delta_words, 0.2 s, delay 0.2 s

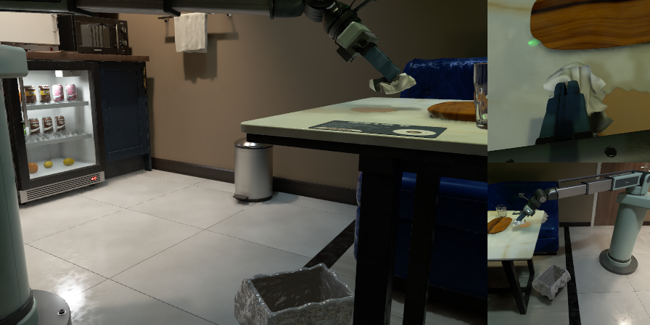R 304 4 851, 64 68 -36, -49 0 -87, 2. Camera 797, 0 22 98, 100 0 0

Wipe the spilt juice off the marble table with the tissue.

R left 35 down 7 near 37 cw 2 tipleft 1 open 3
